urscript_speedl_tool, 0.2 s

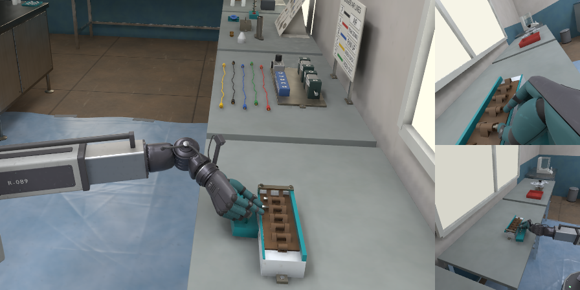R 126 637 961, 90 43 -2, -3 3 -100, 6, tips 12 29 122, 15 64 123, 6 35 85, -9 31 78, -18 32 70. Base. Camera 1583, 2 44 90, 100 -4 0

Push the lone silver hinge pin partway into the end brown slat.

speedl(in_tool([0.007, 0.001, 0.018, 0.00, 0.00, 0.00]), a=5)
rq_move(255)
set_thumb([0.000, 0.000, 0.000])
set_index([0.000, 0.000, 0.000])
set_middle([0.002, 0.001, 0.007])
set_ring([0.000, 0.000, 0.000])
set_little([0.000, 0.000, 0.000])
set_base([0.000, 0.000, 0.00])
